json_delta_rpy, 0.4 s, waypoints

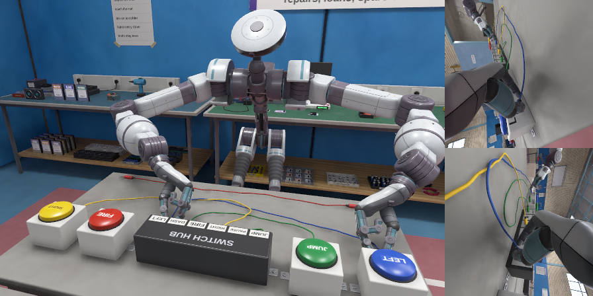R 900 -138 46, 79 4 -61, 0 100 7, 5, tips 22 40 153, 24 76 155, 9 54 82. L 900 431 44, 80 5 -60, 0 100 7, 5, tips 21 -40 153, 24 -76 155, 9 -55 84. Camera 1619 204 567, -90 -23 -36, -25 97 0

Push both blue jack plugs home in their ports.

{"right": {"position": {"x": -0.2, "y": -0.2, "z": 0.3}, "grip": 0.00, "thumb": {"thumb_x": -0.9, "thumb_y": 5.4, "thumb_z": 0.0}, "index": {"index_x": 0.0, "index_y": -3.4, "index_z": 0.0}, "middle": {"middle_x": -1.0, "middle_y": 0.4, "middle_z": 10.9}}, "left": {"position": {"x": -0.1, "y": 0.0, "z": 0.5}, "grip": 0.00, "thumb": {"thumb_x": 1.0, "thumb_y": -5.1, "thumb_z": 1.0}, "index": {"index_x": 0.4, "index_y": 5.3, "index_z": 0.0}, "middle": {"middle_x": -1.0, "middle_y": 0.0, "middle_z": 8.8}}}
